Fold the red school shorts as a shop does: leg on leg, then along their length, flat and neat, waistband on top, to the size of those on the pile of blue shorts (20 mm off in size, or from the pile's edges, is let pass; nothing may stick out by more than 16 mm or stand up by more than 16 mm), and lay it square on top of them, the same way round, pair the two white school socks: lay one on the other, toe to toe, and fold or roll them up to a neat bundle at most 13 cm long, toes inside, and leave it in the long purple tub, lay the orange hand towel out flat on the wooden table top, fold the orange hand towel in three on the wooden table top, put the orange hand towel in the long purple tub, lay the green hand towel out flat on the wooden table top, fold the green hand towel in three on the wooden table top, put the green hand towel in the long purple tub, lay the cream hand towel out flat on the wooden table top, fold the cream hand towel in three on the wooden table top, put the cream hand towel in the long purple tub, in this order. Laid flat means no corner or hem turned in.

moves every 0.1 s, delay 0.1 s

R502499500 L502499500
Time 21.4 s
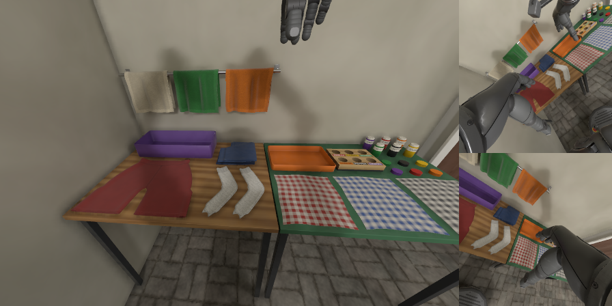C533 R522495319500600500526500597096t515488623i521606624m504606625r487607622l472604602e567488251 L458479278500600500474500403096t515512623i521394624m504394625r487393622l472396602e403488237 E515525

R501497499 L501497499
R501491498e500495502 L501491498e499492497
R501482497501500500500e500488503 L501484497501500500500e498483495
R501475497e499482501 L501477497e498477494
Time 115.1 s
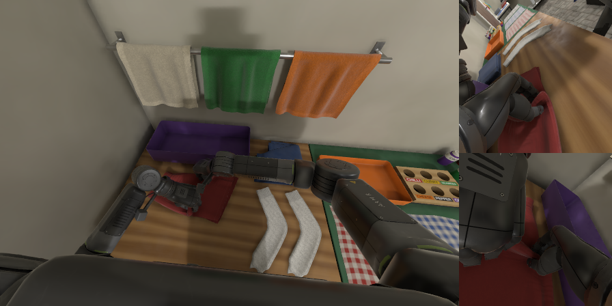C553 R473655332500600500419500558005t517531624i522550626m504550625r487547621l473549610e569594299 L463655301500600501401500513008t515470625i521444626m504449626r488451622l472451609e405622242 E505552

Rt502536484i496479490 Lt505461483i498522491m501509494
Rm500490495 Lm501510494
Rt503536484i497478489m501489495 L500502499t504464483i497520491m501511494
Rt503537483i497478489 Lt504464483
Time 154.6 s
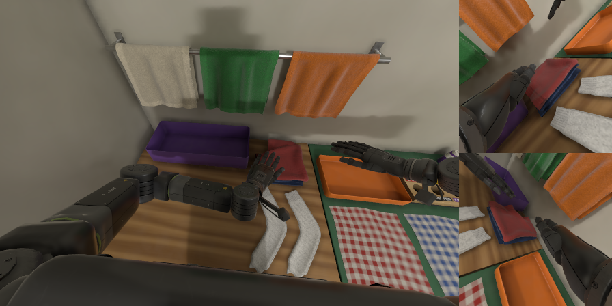C553 R607622322484597521441474576030t556604574i527643597m504654602r483645598l460623585e637549226 L534638323518593533455537419030t556396575i526356597m504347602r482355597l461379588e436604302 E505552

L506517520506491497500
L504517519505491498500
L503517517504492498500
L502516516504492498500
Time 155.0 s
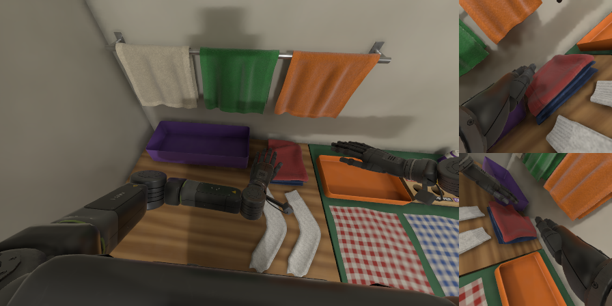C553 R607622322484597520441474576030t556604574i527643597m504654602r483645598l460623585e637549226 L537647333516589543469546416030t556396575i526356597m504347602r482355597l461379588e443609298 E505552

L501516515504492499500
L501515513504493499500
L501514510503495499500
L501513505e509502497
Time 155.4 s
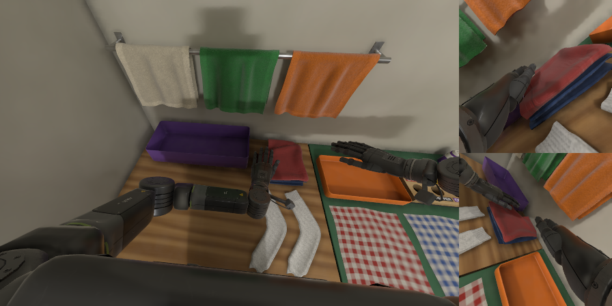C553 R607622322484597520441474576030t556604574i527643597m504654602r483645598l460623585e637549226 L537653339513586549478550416030t556396575i526356597m504347602r482355597l461379588e447611296 E505552

L499512502501499500500e506501498
L499512501e504502498
L499512500
L499510500
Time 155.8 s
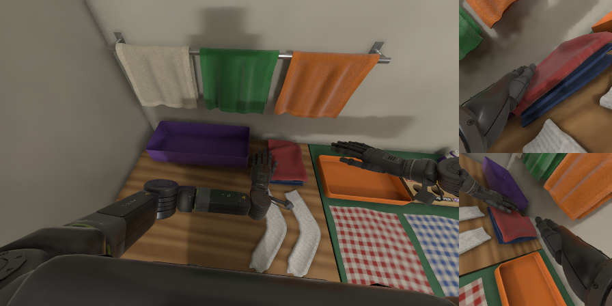C553 R607622322484597520441474576030t556604574i527643597m504654602r483645598l460623585e637549226 L538659340512586550480552417030t556396575i526356597m504347602r482355597l461379588e449613294 E505552

L499509499
L499509500
L499508500
L499505500
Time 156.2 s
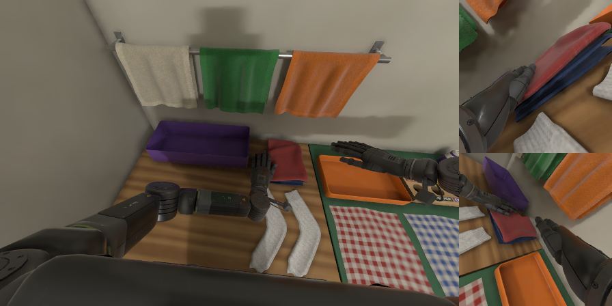C553 R607621322484597520441474576030t556604574i527643597m504654602r483645598l460623585e637549226 L538663340512586550480552417030t556396575i526356597m504347602r482355597l461379588e450614293 E505552

hold
hold
hold
L499501500t500499500
L499502500
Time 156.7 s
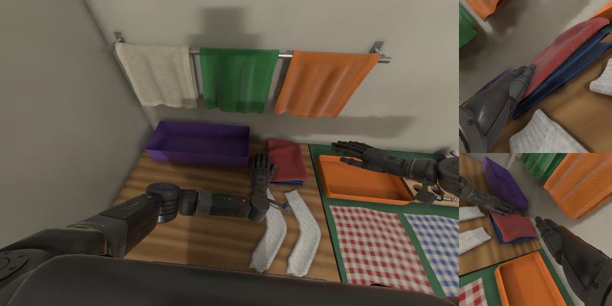C553 R607621322484597520441474576030t556604574i527643597m504654602r483645598l460623585e637549226 L538664340512586550480552417030t556396575i526356597m504347602r482355597l461379588e450614293 E505552

L499502500
L499502500t496498500
L499502501t499499500
Lt494498500
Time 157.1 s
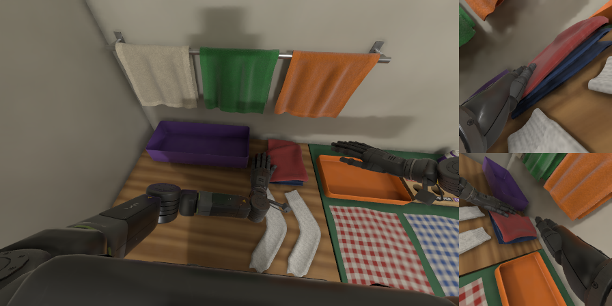C553 R607621322484597521441474576030t556604574i527643597m504654602r483645598l460623585e637549226 L538665340512586550480552417029t555396574i526356597m504347602r482355597l461379588e450614292 E505552

Lt496499501
L499501500t501501501
Lr500501500
hold
Lt503502500
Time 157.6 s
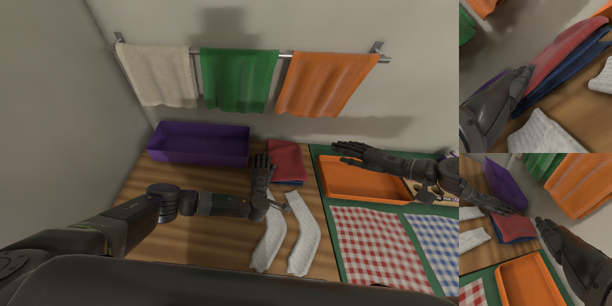C553 R607621322484597521441474576030t556604574i527643597m504654602r483645598l460623585e637549226 L538665340512586550480552417028t554395574i526356597m504347602r482355597l461379588e450614292 E505552

hold
Lt503502500r500500501
Lt504501501
Lt503501501
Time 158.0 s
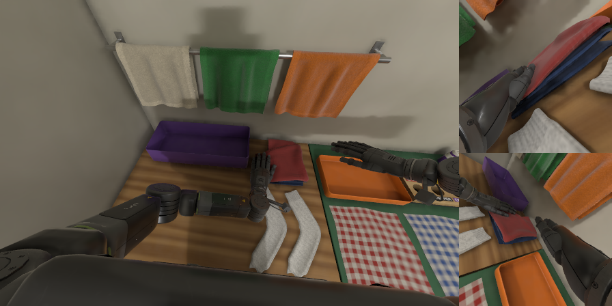C553 R607621322484597521441474576030t556604574i527643597m504654602r483645598l460623585e637549226 L538665340512586550480552417029t554396574i526356597m504347602r482355597l461379588e450614292 E505552

Lt503501501
hold
hold
L498502500499500501500
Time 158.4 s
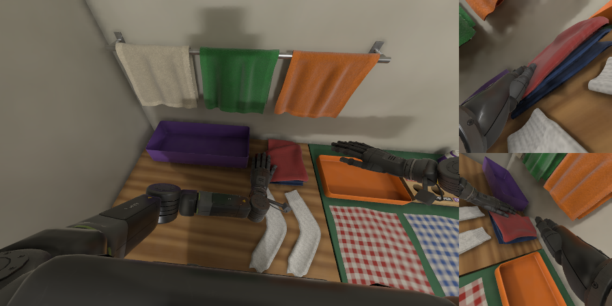C553 R607621322484597521441474576030t556604574i527643597m504654602r483645598l460623585e637549226 L538664340512586550480552417030t557397574i526356597m504347602r482355597l461379588e450614292 E505552

L498502500498500501500
L498502499497500501500t500501500
L498503499497500501500r500501501
L499503499497500501500t500501501
